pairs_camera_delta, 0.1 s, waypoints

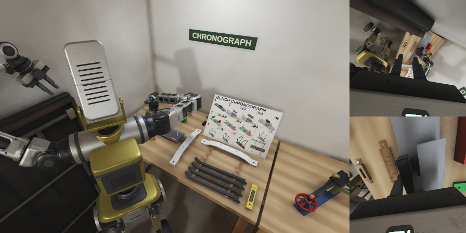R -163 47 1275, -13 84 53, 54 -39 75, 23. L -552 -123 797, 29 54 79, 32 -84 45, 26. Base. Camera 886, -1 -79 -61

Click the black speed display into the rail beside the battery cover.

R: position x=+1 y=+1 z=+1 rotation rx=+0.1 ry=+0.1 rz=-0.1 grip=-23 | L: position x=-1 y=+0 z=+0 rotation rx=+0.2 ry=-0.1 rz=+0.3 | base forward=+0 left=+0 turn_left=+0.0
